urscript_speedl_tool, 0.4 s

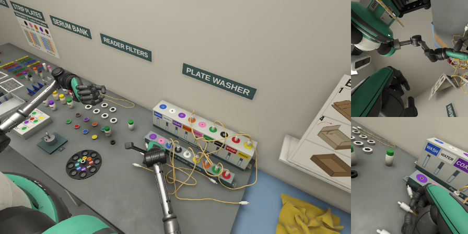R -79 757 498, -31 95 9, 24 -1 97, 6, tips 18 32 107, 18 62 108, 7 43 74, -10 40 66, -21 39 59. L -230 476 584, 99 -10 4, -4 0 100, 6, tips 17 -32 106, 18 -62 108, 6 -44 74, -10 -40 66, -21 -39 59. Base. Camera 754, 5 70 71, 100 -7 0

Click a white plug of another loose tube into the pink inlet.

speedl(in_tool([-0.010, -0.002, 0.002, 0.00, 0.00, 0.00]), a=5) # right
rq_move(255) # right
set_thumb([0.001, 0.014, 0.001]) # right
set_index([0.001, -0.014, 0.002]) # right
set_middle([0.000, 0.000, 0.000]) # right
set_ring([0.000, 0.000, 0.000]) # right
set_little([0.000, 0.000, 0.000]) # right
speedl(in_tool([0.000, 0.000, 0.000, 0.00, 0.00, 0.00]), a=5) # left
rq_move(239) # left
set_thumb([0.000, 0.000, 0.000]) # left
set_index([0.000, 0.000, 0.000]) # left
set_middle([0.000, 0.000, 0.000]) # left
set_ring([0.000, 0.000, 0.000]) # left
set_little([0.000, 0.000, 0.000]) # left
set_base([0.000, 0.000, 0.000])
